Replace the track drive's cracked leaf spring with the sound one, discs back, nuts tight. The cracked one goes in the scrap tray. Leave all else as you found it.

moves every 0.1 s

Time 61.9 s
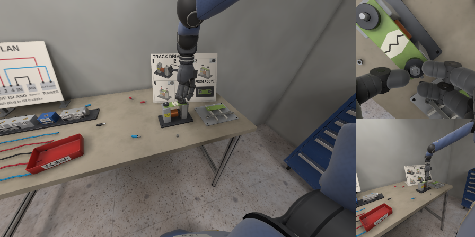C540 R507578379500600500549500587012t500481659i515517661m485514659e596446326 E486540

R499499498500543500500e530547540
R498500498500548500500t500501500m500502501
R496499496500550499500
R495498496500550499500
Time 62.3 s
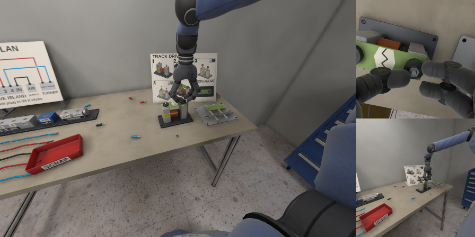C540 R506578378500600500592500539012t500482659i515517660m485516660e604459337 E486540

R496499498500549500500e501509508
R497499499500549500500e501508506
R497499499500550500500
R496499500500550500500e501509508
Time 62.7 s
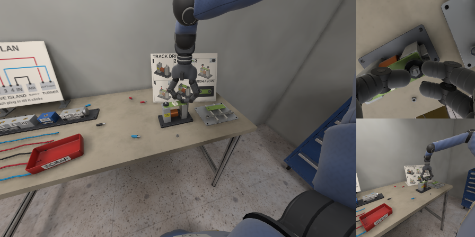C540 R506578378500600500595500468012t500482659i515517660m485516660e605462340 E486540

R496499500500549500500e500507508
R496499500500549500500e501508508
R497499501500548500500e501508507
R498499502500547500500e499502502
